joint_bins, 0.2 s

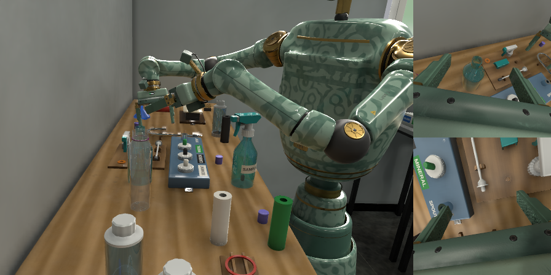R joints 47 64 -37 82 -123 109 -89, 472 -420 100, -2 37 -93, 88 -43 -19, 110. L joints 65 10 -55 91 -146 61 -12, 585 -105 241, 46 -75 -47, -85 -52 1, 99. Torso joints 317. Base. Camera 916 661 427, -50 -81 -31, -86 51 7

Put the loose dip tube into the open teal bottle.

131 126 126 129 125 130 131 255 127 131 130 127 133 126 125 231 128 128 127 128
